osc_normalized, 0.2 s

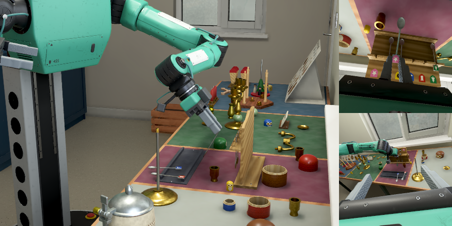R 369 -327 364, 62 76 -23, 75 -65 -12, 110. L 662 74 142, 57 28 -77, -41 91 3, 15. Camera 1446 -1033 566, -63 73 -27, 76 65 -1

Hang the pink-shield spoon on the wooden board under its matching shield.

[0.000, 0.000, 0.000, 0.000, 0.000, 0.000, -1.00, 0.080, -0.060, 0.041, 0.090, -0.215, 0.001, 0.83]
